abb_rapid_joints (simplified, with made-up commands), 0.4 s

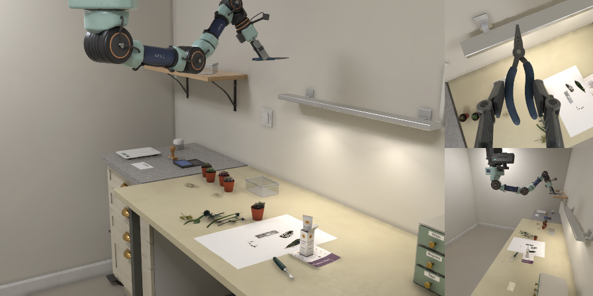R joints -51 74 63 -22 -106 -153, 497 486 617, 56 12 -82, 22 -98 0, 41. Torso joints 539. Base. Camera 405 -1606 757, -3 97 -24, 100 3 0
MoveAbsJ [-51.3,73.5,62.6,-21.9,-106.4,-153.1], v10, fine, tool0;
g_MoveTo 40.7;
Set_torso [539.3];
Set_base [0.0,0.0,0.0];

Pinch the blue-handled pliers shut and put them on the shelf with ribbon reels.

MoveAbsJ [-51.3,73.6,62.4,-22.0,-106.4,-153.1], v400, fine, tool0;
g_MoveTo 31.9;
Set_base [-20.4,99.9,2.8];
